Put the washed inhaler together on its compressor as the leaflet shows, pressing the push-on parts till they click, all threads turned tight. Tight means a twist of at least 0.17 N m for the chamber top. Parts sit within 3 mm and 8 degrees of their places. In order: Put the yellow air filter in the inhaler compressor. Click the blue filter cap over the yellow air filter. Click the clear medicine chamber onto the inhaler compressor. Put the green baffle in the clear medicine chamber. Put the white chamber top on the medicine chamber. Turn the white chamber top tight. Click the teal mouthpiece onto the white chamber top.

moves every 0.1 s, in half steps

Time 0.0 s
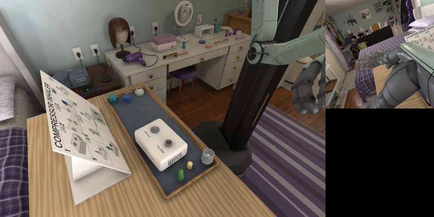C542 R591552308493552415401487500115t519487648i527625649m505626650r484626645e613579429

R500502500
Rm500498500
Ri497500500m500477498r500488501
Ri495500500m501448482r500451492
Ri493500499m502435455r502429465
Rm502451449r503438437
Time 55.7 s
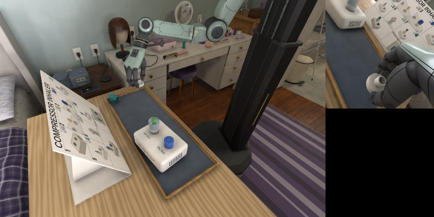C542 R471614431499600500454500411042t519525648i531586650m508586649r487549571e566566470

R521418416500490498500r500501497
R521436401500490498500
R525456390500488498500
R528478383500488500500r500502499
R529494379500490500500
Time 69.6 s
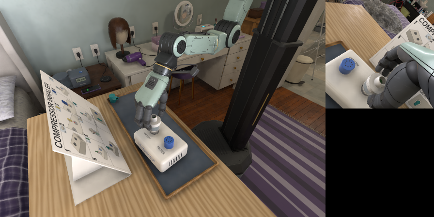C542 R493607356499600501441500419057t519518649i531594650m508594650r487548580e570562441

R498502498498440498500t500508500i500492500m500492500
R498502500500442498500t500510500i500495500m500495500
R498502500500462498500t500504500i500495500m500495500
Rt500500499i499499500m500499500
R500502498499502496500t500506499i499496500m500496499r500500498
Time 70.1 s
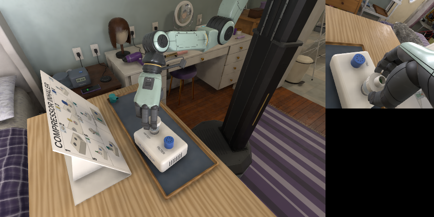C542 R492607356499600500477500403045t520523649i531587650m508587650r487548580e563558440

R500502500500506498500t500514497i499494499m500494498r500500496
R500502500500524500500t500517497i499493499m500493498
R500502500500548500500t501518497i499491499m500491498r500500496
R500502500500558500500i499491498r500500497
R500502500500560500500r500500497
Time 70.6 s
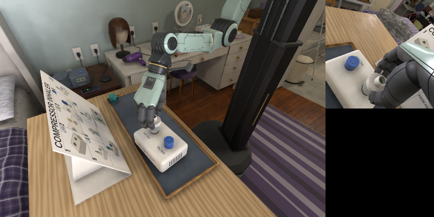C542 R492607356500600500448500414042t519525649i531586650m508586650r487549574e568561441

R500502498500560500500r500500497
R500502498500560502500
R500502500500562502500r500501497
R502502500502562500500
R502502498502560500500r500501497
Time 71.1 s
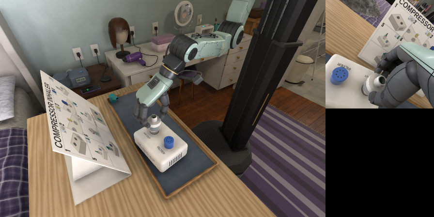C542 R492607356500600499412500452042t519525649i531585650m508586650r487549571e574562438

R500502498502560502500
R500502500502564502500r499501498
R500502500500568500500
R500504498500572500500
R500502498502574500500r500501499
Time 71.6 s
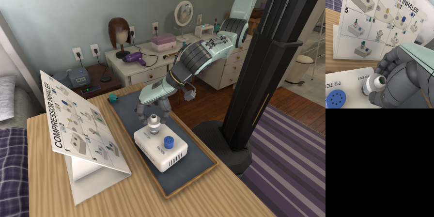C542 R492608356500600499402500519042t519525649i531585650m508585650r486551568e573556426

R500502498502572500500
R500502500502562500500
R500502500502550498500t505517497i499493499
R502502500502544498500
R502502500502544498500t508517497m499490497
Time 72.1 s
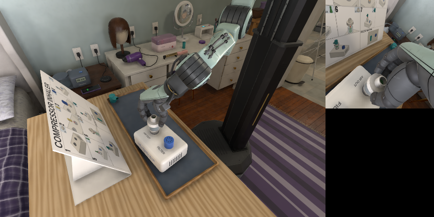C542 R492608356499600499426500568042t516525648i531585650m509586650r486551567e565541410

R502502500502538498500
R502502500500522500500
R502502502500508500500
Rt509517497
hold
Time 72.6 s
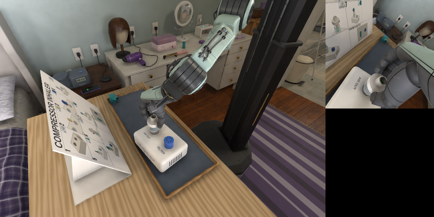C542 R492608356499600500439500579042t516525648i532585650m508587650r486551567e561533405

R500502500500500500500t510517497
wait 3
Rt508514498i498494499m499491498
Rt503505499i499498499m500497499
Rt499500500i500501500m500501500
Rt500499500
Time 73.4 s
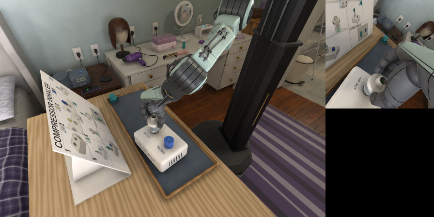C542 R492608356499600500438500579044t516524649i532586650m508588651r486551567e561533405

Ri500501500m500501500
Rt501499500i500501500
Rt501497500i500503500m500502500
Rt502494500i500508500m500506500r500499503
Rt502494500i499509500r500497507
Rt502496500i499505500m500504499r500498509
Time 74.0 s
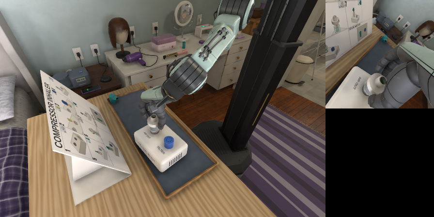C542 R492608356499600500439500579058t518518649i531595650m508594651r486549572e561533405

Rt501499500r500498508
Rt501500500r500500506
hold
hold
R500488500500502500500r500500501
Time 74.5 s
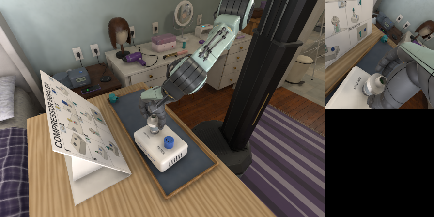C542 R492607356499600500439500579059t519517649i531595650m508595650r486549579e561533405

R500474502
R503466512500498498500
R505464523502496498500
R504478536500488500500
R498498549500478500500
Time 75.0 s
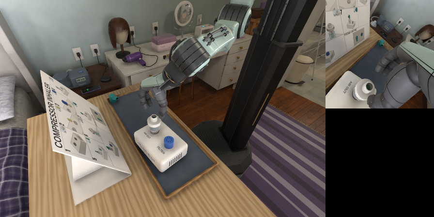C542 R493599360500600499436500577059t519517649i531595650m508595650r486549579e564542411

R494512559502472500500
R483518565500466500500t500501500
R463524576500454500500t501506500i500497500m500498500r500500499
R443526586500446500500t500503500r501500500
R435524586500444502500i500499500m500499500
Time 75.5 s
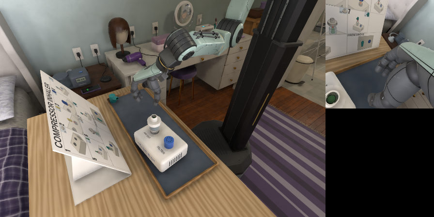C542 R484604382501600500409501542053t520521649i531592650m508593650r487549579e570559433

R432524584500444502500t500506499i500496499m500496499r500500499
R434524580500446502500t500502500i500498500m500498500r500500501
R437524575498448502500m500499500
R440522570498450502500t500505500i499497500m500497500r500500499
R442522570498450500500t500501500i500498500m500497500r499500500
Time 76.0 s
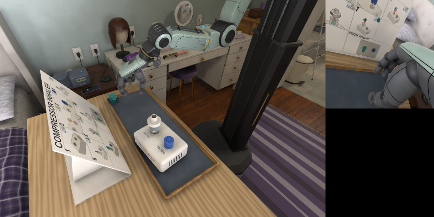C542 R466609403500600500400500492045t520525648i530589650m508590649r487549579e570565451

R441522568498452500500t500502500i500498500m500499500
R443520566498456502500t500498500m500499500r500500501
R444520561498456502500
R441522556500456500500
R437524551500458500500
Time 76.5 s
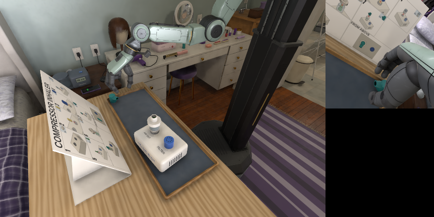C542 R450615420500600501413501451045t519524648i531588650m508588649r487549580e559562460

R437522538498466500500
R442520527498474500500
R450518515498484502500
R460516507500494502500
R472512502500498500500
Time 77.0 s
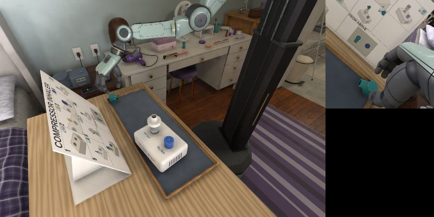C542 R437619425500600500423500436045t519524648i531588650m508588649r487549580e542550462

R480508502
hold
R496504501
hold
hold
hold
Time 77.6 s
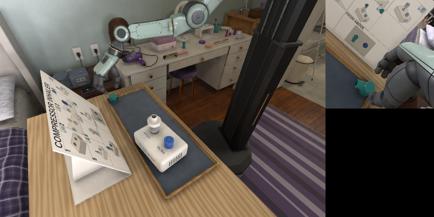C542 R435620425500600500423500436045t519524648i531588650m508588649r487549580e538547462

hold
R498502498
hold
hold
hold
R500514500
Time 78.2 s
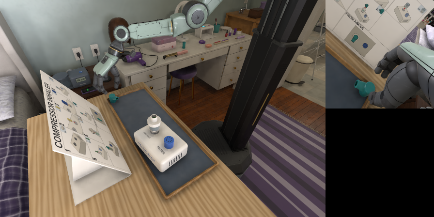C542 R435620425500600500423500436045t519524648i531588650m508588649r487549580e538547462

R500526500
R500538500
R498544500
R500542500
R498534500
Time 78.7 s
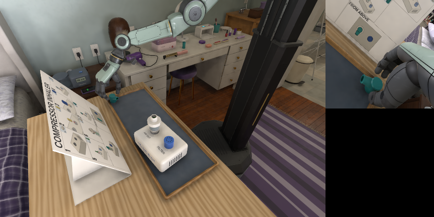C542 R435630425500600500423500436045t519524648i531588650m508588649r487549580e535544461

R498526500
R500520500
hold
hold
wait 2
Rt500503500i500497500m500498500
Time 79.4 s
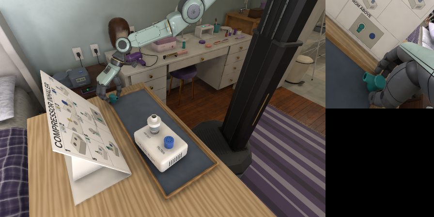C542 R435633425500600500423500436045t519524648i531588650m508588649r487549580e533542461

Rt500506500i500493500m500494500
Rt500509500i500490500m500491500
Rt500511500i500489500m500489500
Rt500510500i500495500m500490500
Rt500498500i500499500m500499500
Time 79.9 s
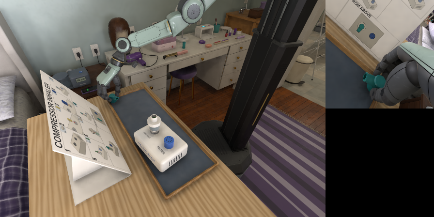C542 R435633425500600500423500436026t519533649i531578650m508578650r487549580e533542461

Rt501512497i499493498m500495498r500500498
R498506500t503527490i498486495m499489494r500500496
Rt504539484i497481493m499483492
Rt504537485r500500496
R498496498t504537485i497480493m499482493r500500497
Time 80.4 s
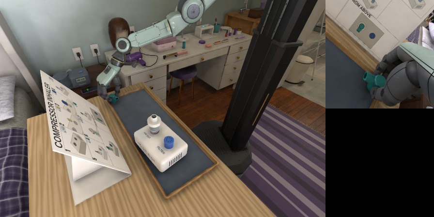C542 R435633425500600500423500436023t520535648i531577650m508578649r487549576e532542461

R498482498i497479493r500500497
R501466496500502500500r500501497
R504452491500506500500
R511446485500512500500m500482492r500501497
R518444480500522500500
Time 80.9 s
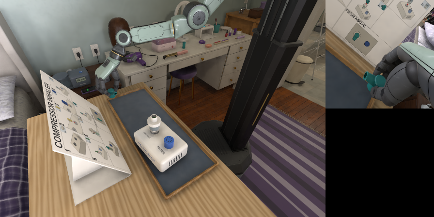C542 R436622423500600500420500440022t520535648i531576650m507577649r487550571e540549461

R521444475500532500500t503535486i496480493r500501497
R522440471502538500500
R525436466502542498500
R529432463500544498500t503534487i497481493m499483493r500501499
R534432458500548500500
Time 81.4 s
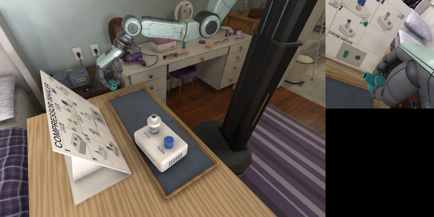C542 R443604415500600499404500473023t520535648i530576650m508577649r487551568e552557455

R541432452502552500500
R548442440502554498500
R556456428502556498500
R563474421502558500500
R566488416502558500500
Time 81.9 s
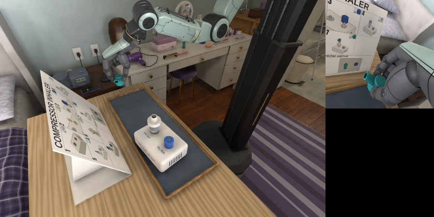C542 R457590399499600499403499525023t520535648i530576650m507577649r487551568e558556442

R568498416502556498500
R568502416502556498500
R568504416502556498500
R566504418502556498500
R560504426502552498500
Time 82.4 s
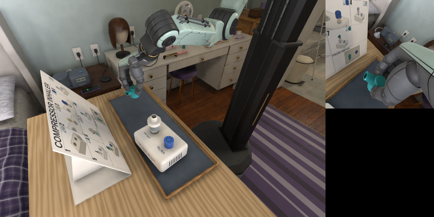C542 R476590376499600500430500571023t520535648i530576650m507577649r487551568e558546421

R555504433502546498500
R550504440500538498500
R544504447500528498500
R537504455500518498500
R531504463500510498500
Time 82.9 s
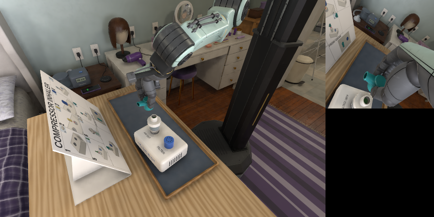C542 R489590361499600500456499590023t520535648i530576650m507577649r487551568e557530405

R523504473
R516504480
R508502488
hold
hold
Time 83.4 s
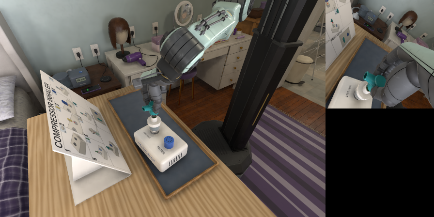C542 R493591356500600500458500591023t520535648i530576650m507577649r487551568e557526401

R500506500500496502500
R500510500502494502500t502534487i497480493
R502516498502494502500
R499518496501496504500
R500516500500498502500
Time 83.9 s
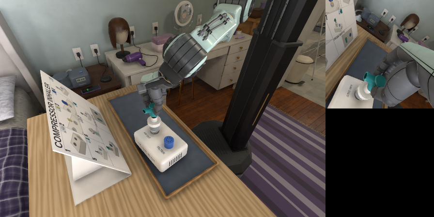C542 R493593356498600501454498589023t519535648i530576650m507577649r487551568e559527401

R500512500
R500508500
hold
hold
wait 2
R500506498
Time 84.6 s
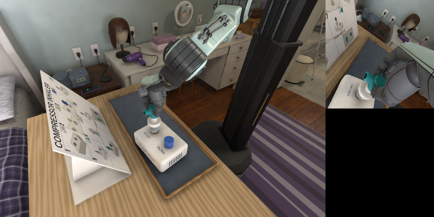C542 R493595356498600501454498589023t519535648i530576650m507577649r487551568e559527401

R500512498
R500512500
R500514500
R498514498
R500514500
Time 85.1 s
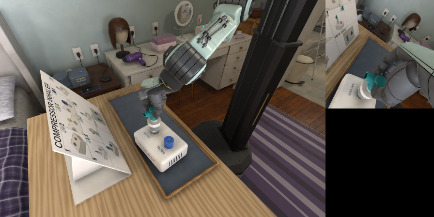C542 R493597356498600501454498589023t519535648i530576650m507578649r487551568e558526400

R500516500
R500518500
R500516500
R500516500
R500518500
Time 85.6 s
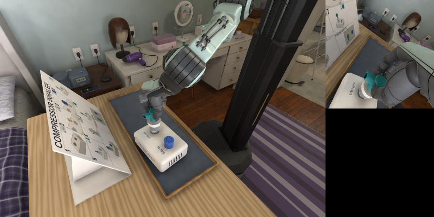C542 R493599356498600501454498589023t519535648i530576650m507578649r487551568e558524400

R500522500
R500526500
R500526500
R502526500
R497504497500500500500t505536486
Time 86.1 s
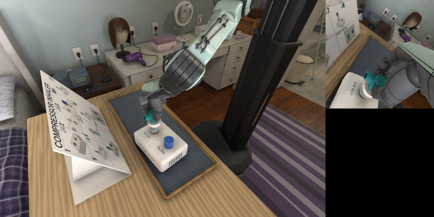C542 R492601356497600501454498589023t519535648i530576650m507578649r487551568e557521398

R500504498
hold
R500506500
hold
hold
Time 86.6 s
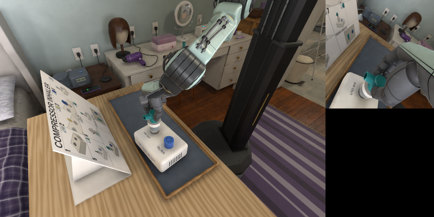C542 R493600356497600501454498589023t519535648i530576650m507578649r487551568e558524399

Rt504534487i498481493
R500506500t502517495i499491497m500492497
Rt500499500i499500500m500499500
R500506500i499501500m500501500
Ri499501500
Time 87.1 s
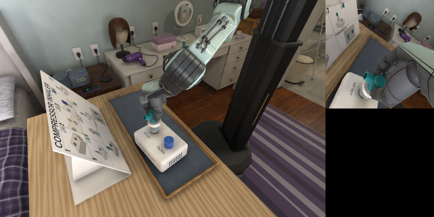C542 R493600356497600501454498589026t519533648i530578650m507578650r487551568e558524400

Rt500500499i500501500m500501500
Rt500499500i500501500m500502500
Rt500495500i500506500m500506500r500499501
R500504500t500492501i500509500m501509500r500498506
Rt500494500m501506500r500497508
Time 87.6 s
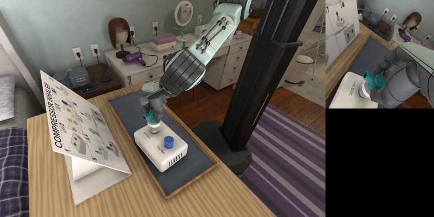C542 R493601356498600501454498589033t519530648i530582650m507583650r487551568e558525400

Rt500497500i500503499m501502500r500498508
Ri500499500r500499506
Rr500500504
hold
hold
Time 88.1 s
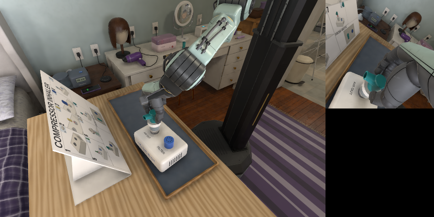C542 R493601356497600501454498589042t519526648i530586650m508587650r487548579e558525400

R500500498i500501499m500501500r500500501
R500488498t500499500
R500476498t500498501i500503500m500502500
R500476500499496504500
R503480503496492509500
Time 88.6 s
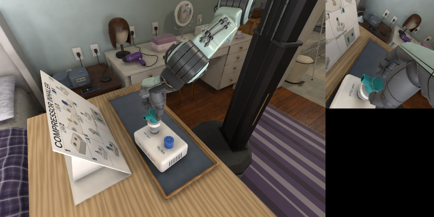C542 R493596356495600500452498588046t519524649i530589650m508588650r487548580e560529402

R508484507492492510500
R508484507492492512500t500499500i500501500m500501500
R508482508491490514500m500502500
R510480510487488517500
R511482512488486519500t501500500i500499500m500499500
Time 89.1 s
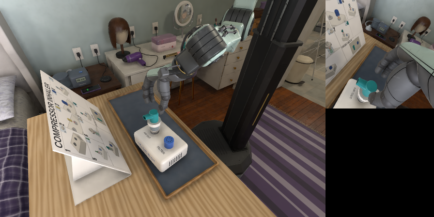C542 R494590357484598490445499584048t519523649i530589650m508590650r487548580e569545412

R511480512486484519500t501498500i500501500m500501500
R513476514484484520500
R514476515483484518500
R514478515487486515500
R511480512492492510500
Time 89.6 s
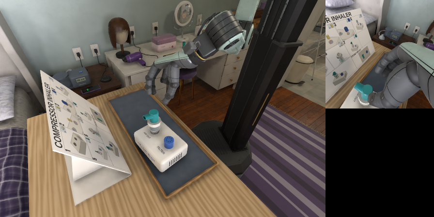C542 R497583360471592474433500574050t520521649i530590650m508591650r487548580e579558426

R508484507497498505500
R503490503
hold
R500502500500500500500
hold
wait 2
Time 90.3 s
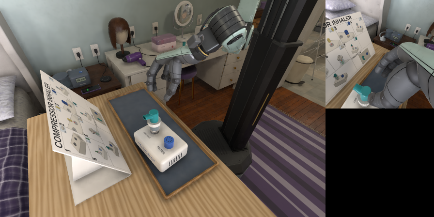C542 R498580361469591472433500574051t520521649i530590650m508591650r487548580e580560428

hold
R502502500
hold
hold
hold
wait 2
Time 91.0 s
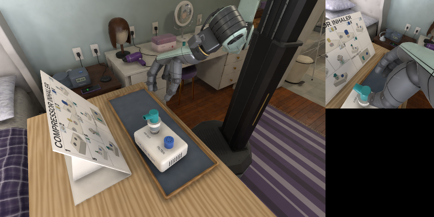C542 R499580361469591472433500574051t520521649i530590650m508591650r487548580e580560428

hold
hold
hold
